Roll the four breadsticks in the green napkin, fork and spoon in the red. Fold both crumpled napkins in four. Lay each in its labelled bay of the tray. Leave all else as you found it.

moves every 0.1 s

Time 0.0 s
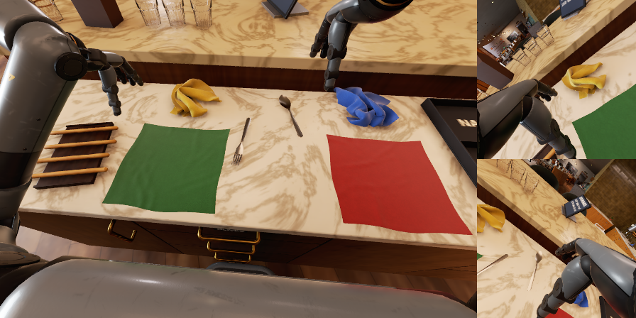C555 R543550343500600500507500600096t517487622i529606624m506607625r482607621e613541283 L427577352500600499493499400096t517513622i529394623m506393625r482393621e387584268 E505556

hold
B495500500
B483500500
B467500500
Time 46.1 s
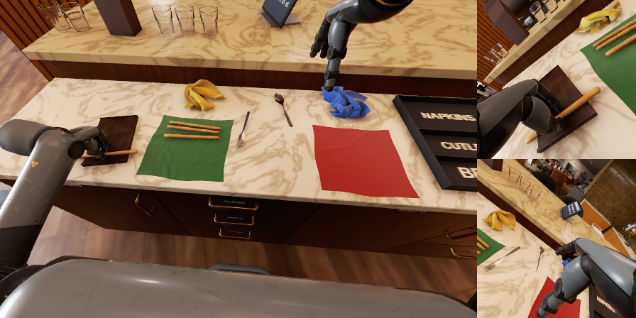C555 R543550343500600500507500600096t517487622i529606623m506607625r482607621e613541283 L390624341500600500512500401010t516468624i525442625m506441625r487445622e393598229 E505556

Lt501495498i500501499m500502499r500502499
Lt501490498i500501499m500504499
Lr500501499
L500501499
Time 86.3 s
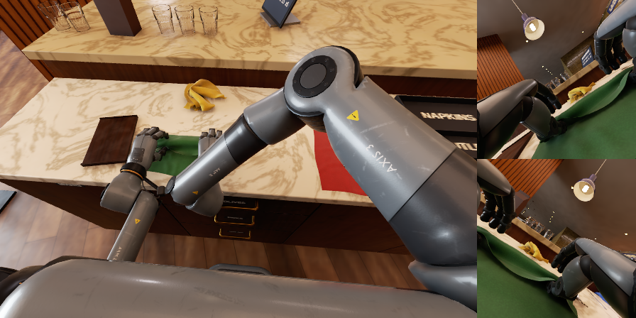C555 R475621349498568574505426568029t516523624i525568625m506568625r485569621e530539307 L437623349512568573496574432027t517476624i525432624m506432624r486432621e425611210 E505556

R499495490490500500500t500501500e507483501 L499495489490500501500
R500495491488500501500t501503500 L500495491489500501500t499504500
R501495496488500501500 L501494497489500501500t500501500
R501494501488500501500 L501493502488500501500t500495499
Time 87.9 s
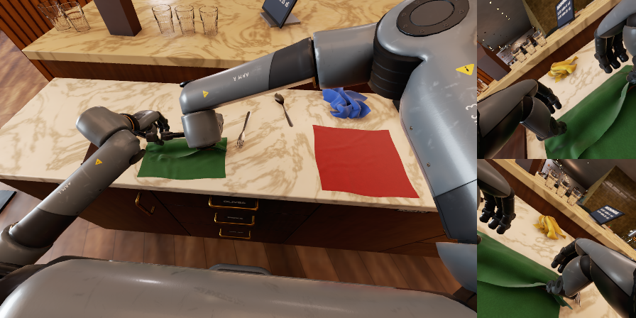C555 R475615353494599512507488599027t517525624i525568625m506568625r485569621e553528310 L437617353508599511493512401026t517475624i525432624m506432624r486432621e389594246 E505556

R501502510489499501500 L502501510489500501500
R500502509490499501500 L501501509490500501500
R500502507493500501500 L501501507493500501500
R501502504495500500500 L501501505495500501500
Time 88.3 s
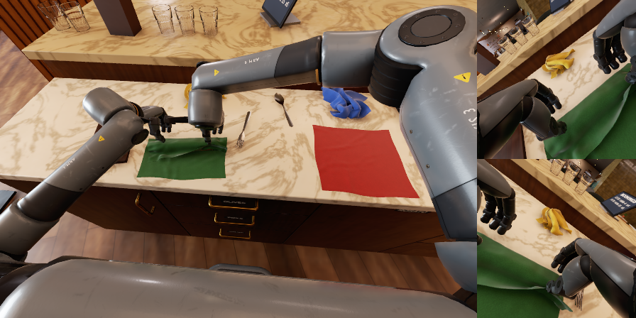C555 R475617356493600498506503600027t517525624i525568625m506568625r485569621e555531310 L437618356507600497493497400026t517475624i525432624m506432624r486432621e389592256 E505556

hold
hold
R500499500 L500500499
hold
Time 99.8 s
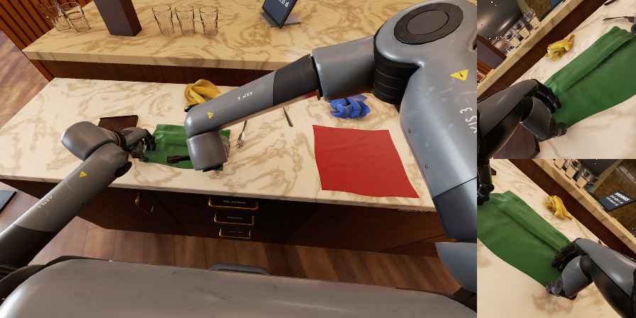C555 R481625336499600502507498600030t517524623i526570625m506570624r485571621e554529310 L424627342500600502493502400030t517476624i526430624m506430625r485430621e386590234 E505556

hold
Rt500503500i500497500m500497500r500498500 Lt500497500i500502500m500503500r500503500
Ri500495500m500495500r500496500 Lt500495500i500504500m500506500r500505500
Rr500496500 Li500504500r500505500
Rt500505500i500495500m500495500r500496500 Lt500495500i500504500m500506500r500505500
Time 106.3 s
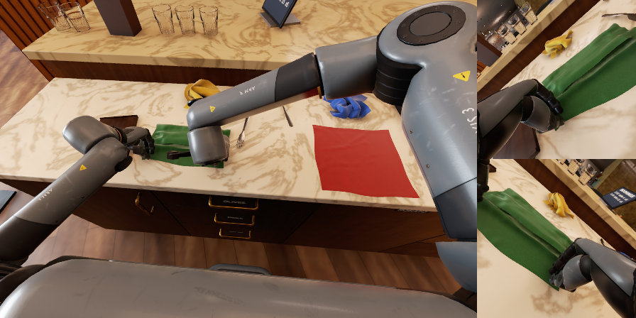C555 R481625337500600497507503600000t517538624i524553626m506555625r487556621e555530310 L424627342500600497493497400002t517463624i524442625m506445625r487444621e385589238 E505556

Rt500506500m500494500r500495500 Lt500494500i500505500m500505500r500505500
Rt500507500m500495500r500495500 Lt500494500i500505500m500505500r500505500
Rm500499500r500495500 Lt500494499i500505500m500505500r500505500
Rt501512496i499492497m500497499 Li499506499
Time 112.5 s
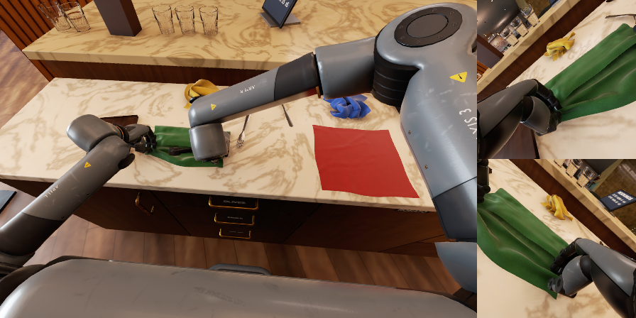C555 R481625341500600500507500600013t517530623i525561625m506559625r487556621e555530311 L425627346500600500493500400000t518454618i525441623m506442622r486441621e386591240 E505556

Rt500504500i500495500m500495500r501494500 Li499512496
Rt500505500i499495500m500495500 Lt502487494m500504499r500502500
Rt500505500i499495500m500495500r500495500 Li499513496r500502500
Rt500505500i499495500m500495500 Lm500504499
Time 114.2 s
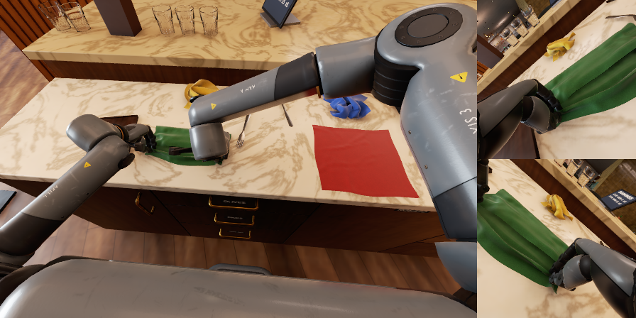C555 R481625341500600499507501600000t517538624i524552625m506548625r487547621e555530311 L425627346500600500493500400000t518454620i525442624m506444623r487447621e386590240 E505556

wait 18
R501502500 L500500501
R501499500 L500497501
R501494501 L499493501
R501488502 L500489501
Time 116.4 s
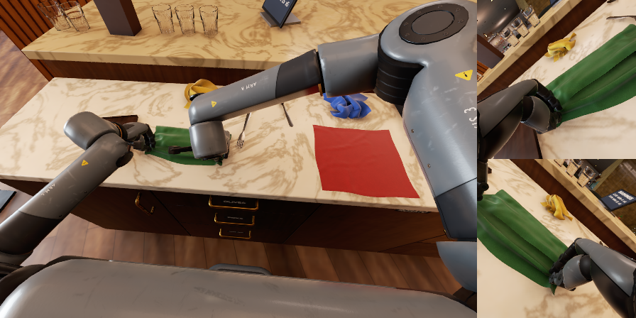C555 R481624340500600499507501600000t517538624i524552625m506548625r487547621e556529310 L424626345500600499493499400000t518454620i525441624m506444623r487447621e386590240 E505556

R501485502 L501486501499500500500
R501486502499500500500 L500486501
R501487504 L500487502499500500500
R501487506499500500500 L500488504
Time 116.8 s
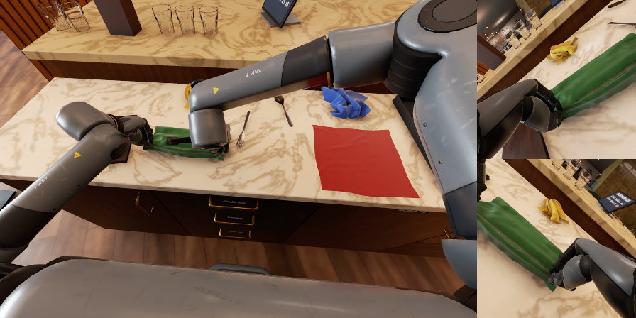C555 R482617342500600498507502600000t517538624i524552625m506548625r487547621e558526310 L425619346500600498493498400000t518454620i525441624m506444623r487447621e385588242 E505556

R501488508498500500500 L500488506498500501500
R501488509498500500500 L500489508498500501500
R502488511498500500500 L500490510498500500500
R502489512497500500500 L500490511498500500500
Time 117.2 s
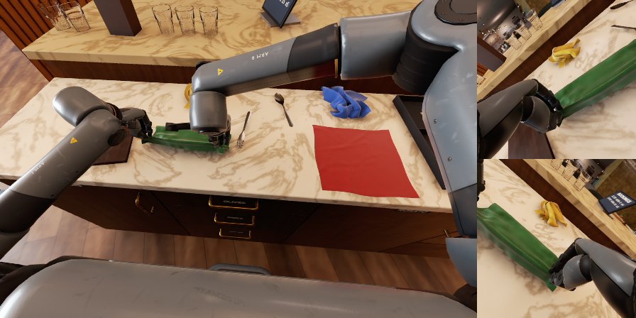C555 R482612346500600495507505600000t517538624i524552625m506548625r487547621e560525309 L424615350500600495493495400000t518454620i525441624m506444623r487447621e384587248 E505556

R501491513497500501500 L501491511497500500500
R501493513498500501500 L501493511497500500500
R502494514498500500500 L501494511497500500500
R502494514497500500500 L501495511498500500500
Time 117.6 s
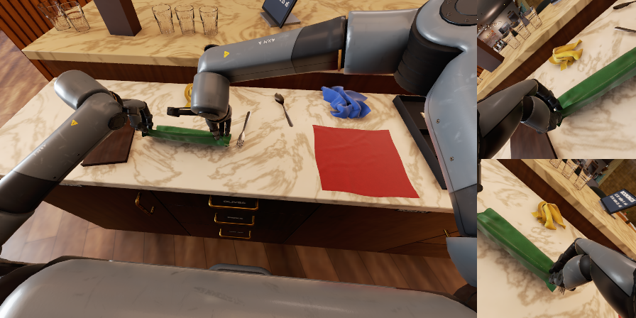C555 R483609352500600491507509599000t517538624i524552625m506548625r487547621e561525309 L425612355500600490493490401000t518454620i525441624m506444623r487447621e384585256 E505556

R501495514497500500500 L501496511498500500500
R501496514498500500500 L501496512498500501500
R501497513498500501500 L500497512497500501500
R502498513498500501500 L501498511
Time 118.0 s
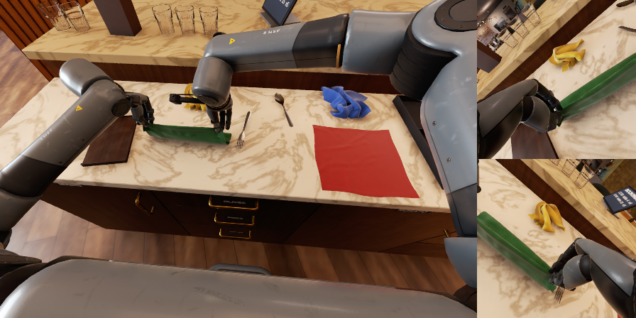C555 R483607358499599487507513599000t517538624i524552625m506548625r487547621e561527309 L425610360499599486493486401000t518454620i525441624m506444623r487447621e385583263 E505556

R501499511498500500500 L501498509499500500500
R500499508 L501499506499500500500
L500500503
R500500500
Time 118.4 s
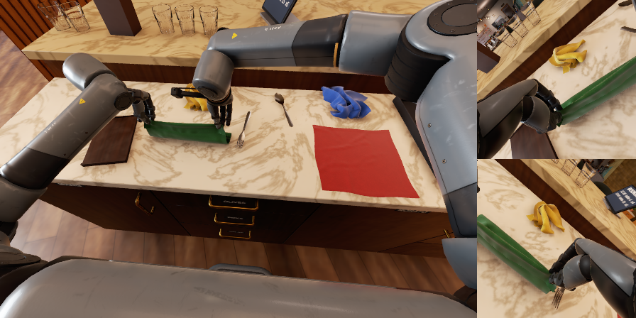C555 R483607360499599485507515599000t517538624i524552625m506548625r487547621e560528310 L425610362499599485493485401000t518454620i525441624m506444623r487447621e386583266 E505556

hold
hold
hold
hold
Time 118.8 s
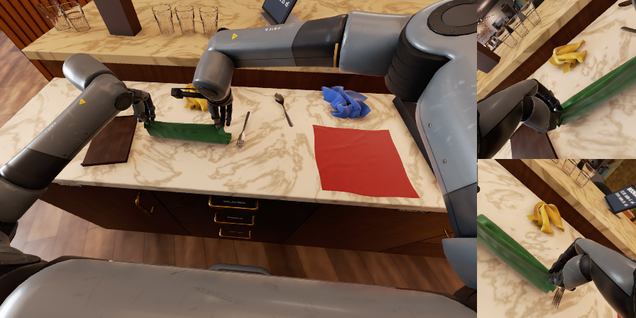C555 R483607360499599486507514599000t517538624i524552625m506548625r487547621e560528310 L425610362499599486493485401000t518454620i525441624m506444623r487447621e386583266 E505556

hold
hold
hold
hold
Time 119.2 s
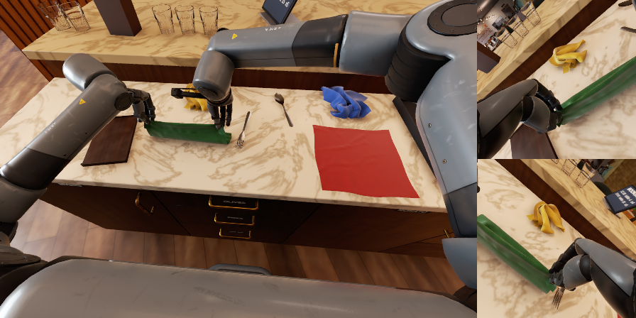C555 R483607360499599486507514599000t517538624i524552625m506548625r487547621e560528310 L425610362499599486493485401000t518454620i525441624m506444623r487447621e386583266 E505556

hold
hold
hold
hold
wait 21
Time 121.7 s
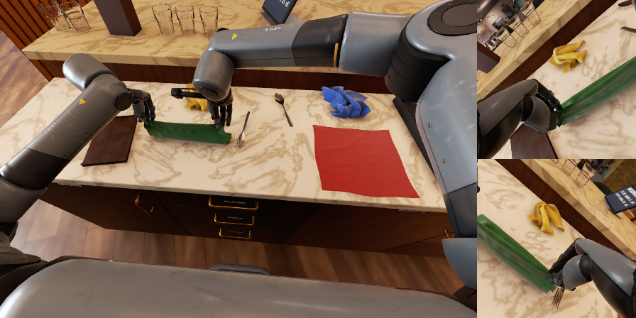C555 R483607360499599486507514599000t517538624i524552625m506548625r487547621e560528310 L425610362499599486493485401000t518454620i525441624m506444623r487447621e386583266 E505556

hold
hold
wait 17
R501499502499500500500 L500499502499500500500
R501499505 L500498505
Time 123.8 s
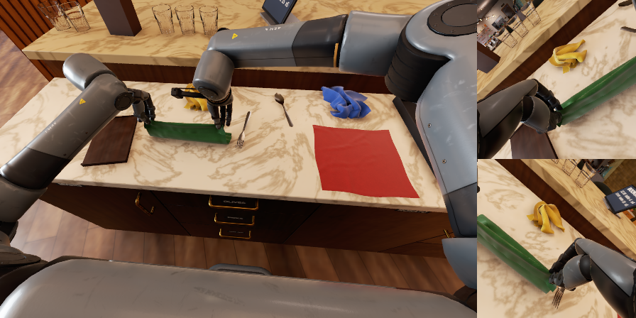C555 R483607361499599485507515599000t517538624i524552625m506548625r487547621e560528310 L425610362499599485493485401000t518454620i525441624m506444623r487447621e386583267 E505556

R501499509499500500500 L501498509499500500500
R501499511499500500500 L501498511
R501499512498500500500 L501498512499500500500
R501499512 L501499512498499500500
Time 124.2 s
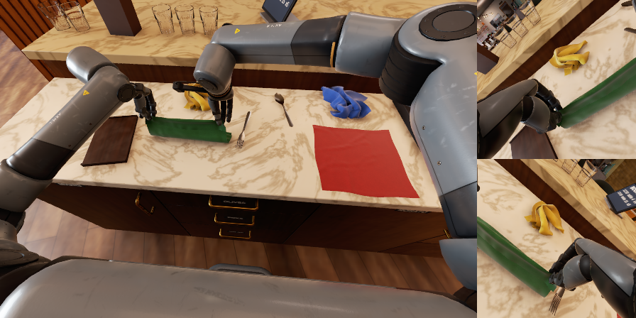C555 R483606365499599483507517598000t517538624i524552625m506548625r487547621e559530310 L426609367499599483493483402000t518454620i525441624m506444623r487447621e388582271 E505556

R501499512499500501500 L501499512498500500500
R501499512498500501500 L501499512498500500500
R501500512498500500500 L501500511
R501501511498500500500 L501501511499500500500
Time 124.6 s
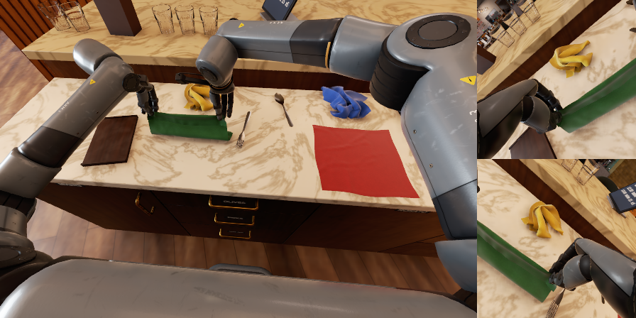C555 R484606370499598480507520598000t517538624i524552625m506548625r487547621e557533311 L426609372499598480493480402000t518454620i525441624m506444623r487447621e391581277 E505556

R501504510498500500500 L501503510498500501500
R501506511498500500500 L501505510498500501500
R501508511498500500500 L501507509498500500500
R501509510498500500500 L501509509498500500500
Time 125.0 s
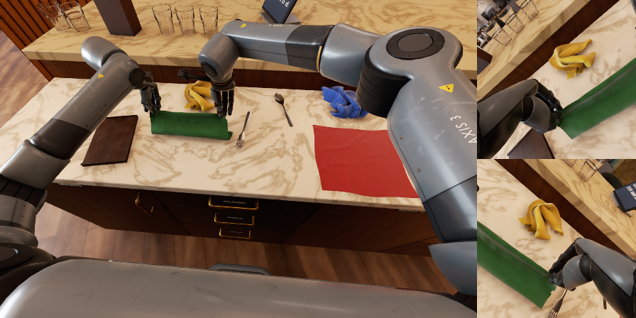C555 R484608375499597476506524597000t517538624i524552625m506548625r487547621e554536311 L426611376498597477494477403000t518454620i525441624m506444623r487447621e393581282 E505556

R501510509498500501500 L500509509498500500500
R501511508498500501500 L500510507498500500500
R501511507 L501510506498500500500
R500511505499500500500 L500510505
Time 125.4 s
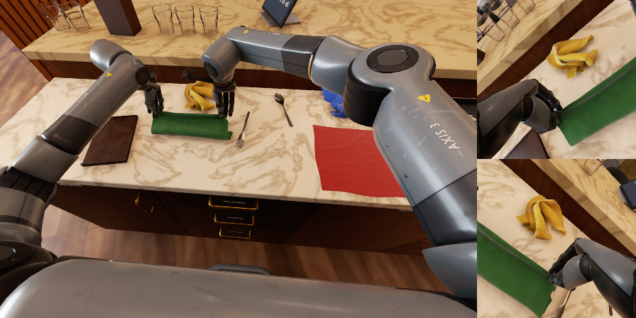C555 R484613378498596474506526596000t517538624i524552625m506548625r487547621e551541311 L426616379499596474494473404000t518454620i525441624m506444623r487447621e396581285 E505556

R500511504 L500509505499500501500
R500511504499500500500 L500509504
R501511504498500500500 L501510503499500500500
R501511502 L500510502498500500500
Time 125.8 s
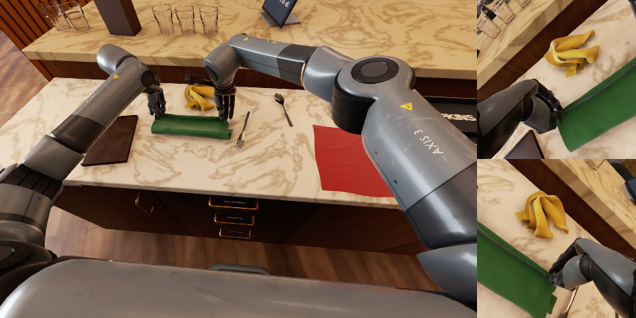C555 R484618380498596471506529596000t517538624i524552625m506548625r487547621e548545311 L427620381498596472494472404000t517454620i525441624m506444623r487447621e398582287 E505556

R500508502 L500507502
R500505501500500500500 L500505501
hold
R500501500
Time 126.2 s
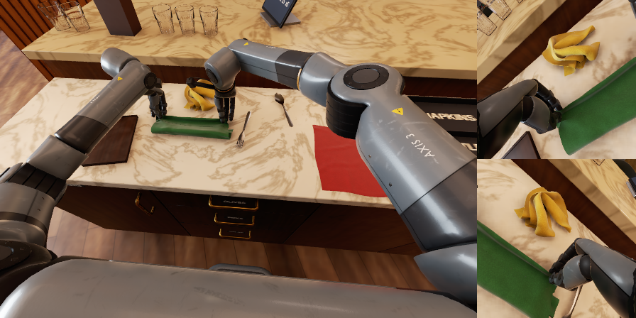C555 R485621381498596470506530595000t517539624i524552625m506548625r487547621e547547311 L426622381498596471494471405000t517454620i525441624m506444623r487447621e399583287 E505556

hold
hold
hold
hold
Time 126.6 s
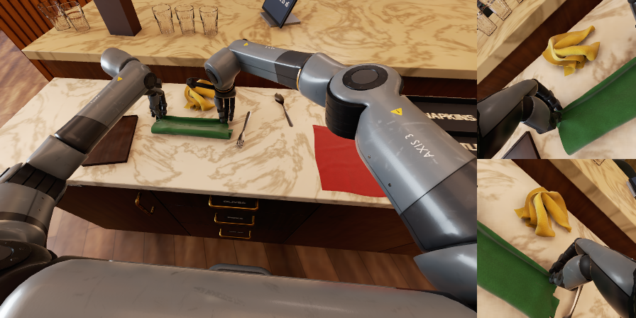C555 R484621381498596471506529595000t517538624i524552625m506548625r487547621e546547311 L426622381498596471494471405000t517454620i525441624m506444623r487447621e399583287 E505556

hold
hold
hold
hold
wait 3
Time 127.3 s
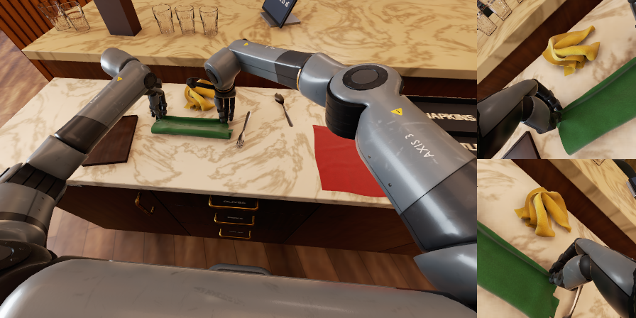C555 R484621381498596471506529595000t517538624i524552625m506548625r487547621e546547311 L426622381498596471494471405000t517454620i525441624m506444623r487447621e399583287 E505556

hold
hold
hold
hold
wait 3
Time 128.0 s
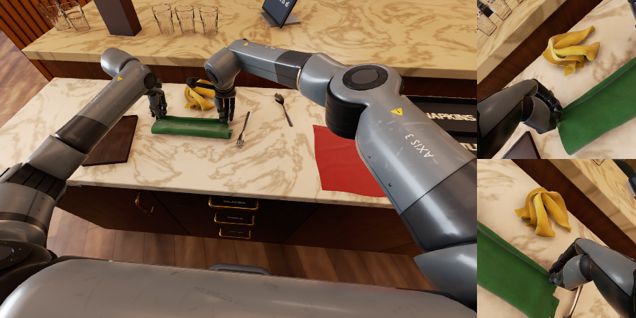C555 R484621381498596471506529595000t517538624i524552625m506548625r487547621e546547311 L426622381498596471494471405000t517454620i525441624m506444623r487447621e399583287 E505556

hold
hold
hold
hold
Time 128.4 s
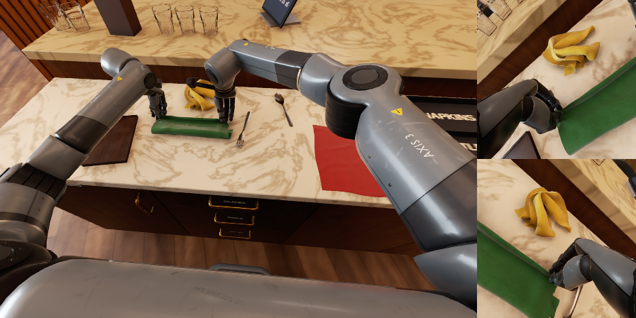C555 R484621381498596471506529595000t517538624i524552625m506548625r487547621e546547311 L426622381498596471494471405000t517454620i525441624m506444623r487447621e399583287 E505556

hold
hold
hold
hold
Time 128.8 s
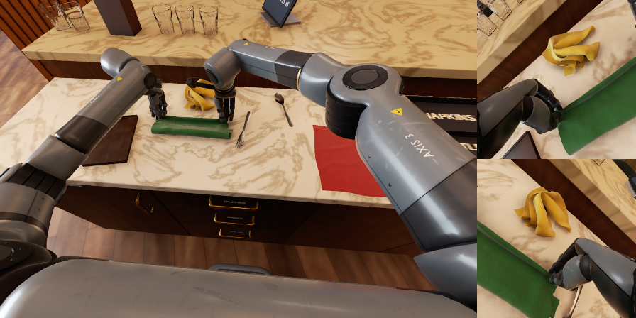C555 R484621381498596471506529595000t517539624i524552625m506548625r487547621e546547311 L426622381498596471494471405000t517454620i525441624m506444623r487447621e399583287 E505556

hold
hold
hold
R501499501t504530486m500491495 L500499501
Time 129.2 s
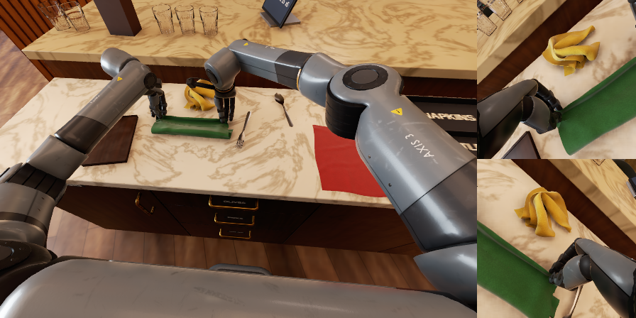C555 R484621381498596471506529595000t517538624i524552625m506548625r487547621e546547311 L426622381498596471494471405000t517454620i525441624m506444623r487447621e399583287 E505556

R501499502t502519491i499490495m500499497r499507501 L501499503t501493497i499508497m500500499r500495501
R500499502t500497498i501508500m500517502r499516501 L501499503t500512502i501494500m500490501r499485501
R500499503501500500500t499481500i502517500m500527502r498528502 L500499503t499526504i501485501m500487501r498481500
R500499503t500478500i502520500m500522501r498518500 L500499503t499529504i502483501m500486501r499487499
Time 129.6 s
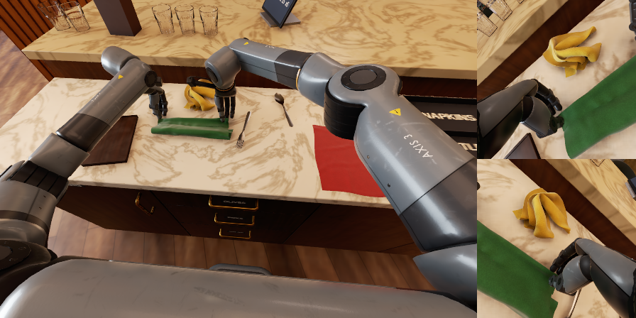C555 R485620382498596471506529596019t517530624i525563625m506568627r486568623e546547311 L426622383498596471494471405020t517470623i525432625m506433624r485431622e400582288 E505556

R500499503i502516499m500511498r499509499 L501499503t499519502m500489501r499491499
R500499502t500493500i501509499m500504498r500504498 L501499503t500507500i500496500
R500499502501500500500 L500499503m500497500
R500499503 L500499503
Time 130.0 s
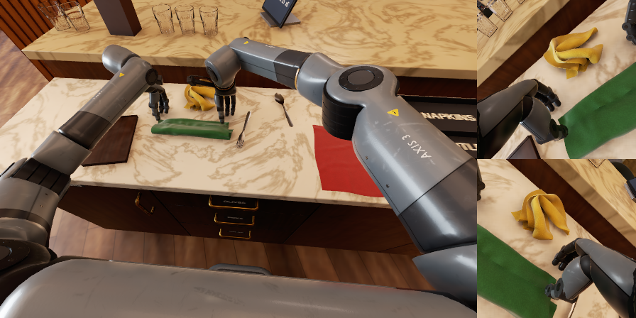C555 R485620383498596472506528596040t517518624i526575624m506575624r485575621e545548311 L427622384498596471494471405040t517482624i526425625m506425625r485425621e400582289 E505556

R501498503 L500499503
L500499502
hold
R500500500
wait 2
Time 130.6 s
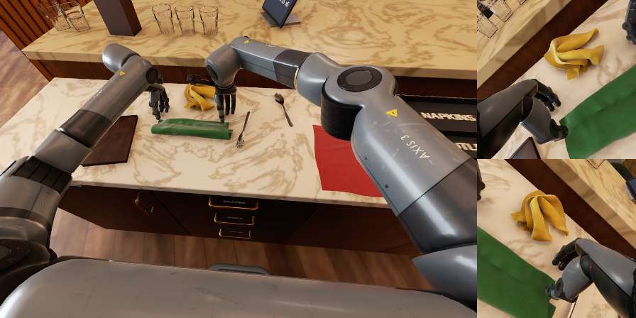C555 R485620384498596472506528596041t517518624i526575624m506575624r485575621e544548310 L427621385498596471494471405040t517482624i526425625m506425624r485425621e401581290 E505556

R501496500502500500500 L500495501502500500500
R502490501503500500500 L499490502504500499500
R503484501505500500500 L498484502506500499500
R505481500506500499500 L497481501507500500500
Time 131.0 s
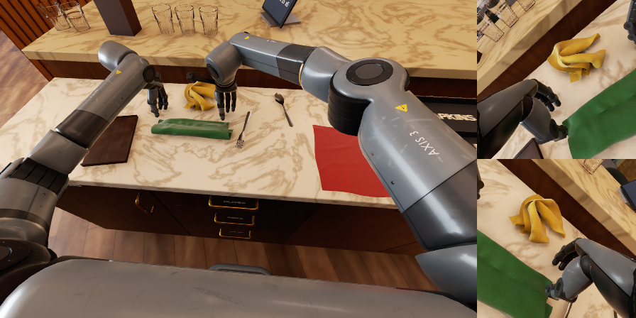C555 R485616384498597477506523597041t517518624i526575624m506575624r485575621e548544311 L426618386499597476493476403040t517482624i526425625m506425624r485425621e400581289 E505556

R507481499506500499500 L496480500507500500500
R509481497505500500500 L496483498505500499500
R513482495504500500500 L495484496504500499500
R515482493503500500500 L496484495504500500500
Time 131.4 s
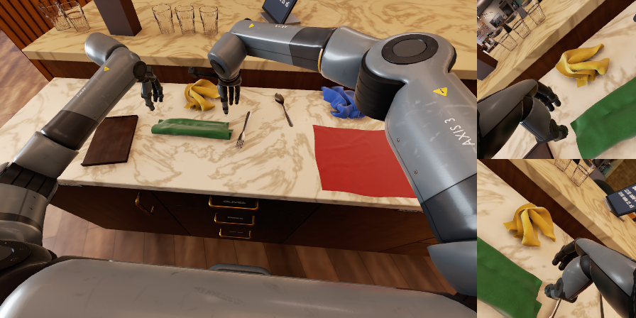C555 R489608384499599485506515599041t517518624i526575624m506575624r485575621e556536311 L424610386499599484493484401040t517482624i526425625m506425624r485425621e396580286 E505556

R518483490503500499500 L496485492504500500500
R520484488503500499500 L496487490503500500500
R521487486502500500500 L495490488502500500500e489496488
R520489486501500500500 L495492488
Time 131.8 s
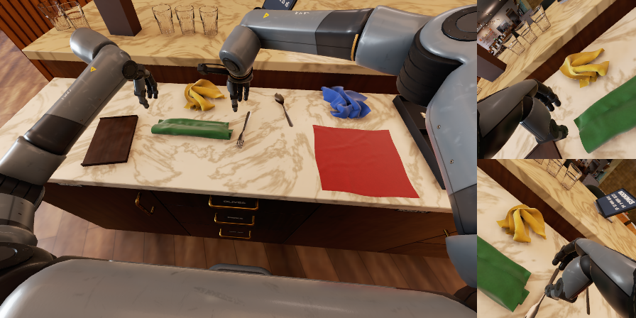C555 R498601379499599490507510599041t517518624i526575624m506575624r485575621e567529309 L422605382499599489493489401040t517482624i526425625m506425624r485425621e392579281 E505556

R517493488 L497495489501500500500
R513496491 L498498492
R507498496 L499499496
R502499499 L499500499
